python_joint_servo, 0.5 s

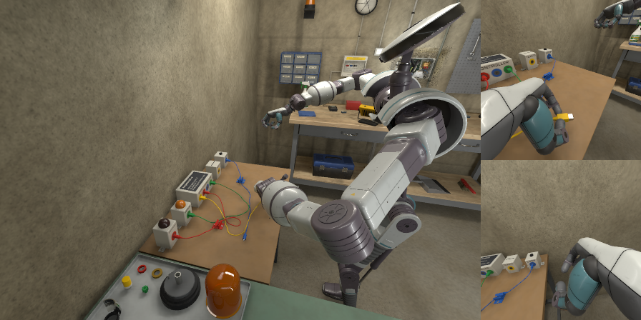R joints 72 90 -79 118 62 -24 78, 604 -402 216, 22 60 -77, 94 -35 -1, 12, tips 24 36 133, 26 81 135, 9 54 93. L joints 73 58 -95 114 82 -25 22, 509 78 33, -32 -42 -85, -80 59 1, 2, tips 25 -41 133, 27 -72 135, 9 -54 80. Torso joints 548. Base. Camera 388 1070 803, 24 -84 -49, -96 -27 -1
right.servo_j([1.265, 1.569, -1.378, 2.068, 1.086, -0.416, 1.363])
right.gripper.move(0.012)
right.move_thumb(0.024, 0.036, 0.133)
right.move_index(0.026, 0.081, 0.135)
right.move_middle(0.009, 0.054, 0.093)
left.servo_j([1.275, 1.015, -1.651, 1.986, 1.437, -0.438, 0.378])
left.gripper.move(0.002)
left.move_thumb(0.025, -0.041, 0.133)
left.move_index(0.027, -0.072, 0.135)
left.move_middle(0.009, -0.054, 0.080)
torso.move(0.548)
base.move(0.000, 0.000, 0.000)

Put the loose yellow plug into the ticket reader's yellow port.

right.servo_j([1.265, 1.568, -1.378, 2.067, 1.087, -0.416, 1.362])
right.move_thumb(0.025, 0.036, 0.133)
left.servo_j([1.083, 0.973, -1.408, 2.089, 0.701, -0.628, 1.264])
left.gripper.move(0.001)
left.move_thumb(0.027, -0.058, 0.125)
left.move_index(0.031, -0.056, 0.125)
left.move_middle(0.009, -0.056, 0.078)
